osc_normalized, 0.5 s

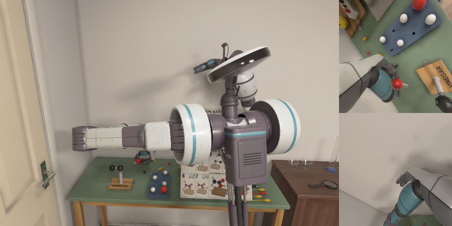R 619 -55 710, 24 89 -38, 94 -31 -13, 119, tips 21 -14 152, 30 130 154, 6 130 155. L 627 317 127, 45 70 -55, -13 66 74, 25, tips 20 -36 153, 35 -83 155, 8 -78 154. Base. Camera -762 471 926, 92 -24 -32, -25 -97 1

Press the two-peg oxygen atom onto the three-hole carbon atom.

[0.000, 0.000, 0.000, 0.000, 0.000, 0.000, -1.00, 0.000, 0.000, 0.000, 0.000, 0.000, 0.000, 0.000, 0.000, 0.000, -0.001, 0.193, -0.018, 0.430, 0.087, 0.238, 0.83, 0.008, 0.000, 0.000, -0.004, 0.009, -0.002, 0.000, 0.000, 0.000, 0.000, 0.000, 0.000]
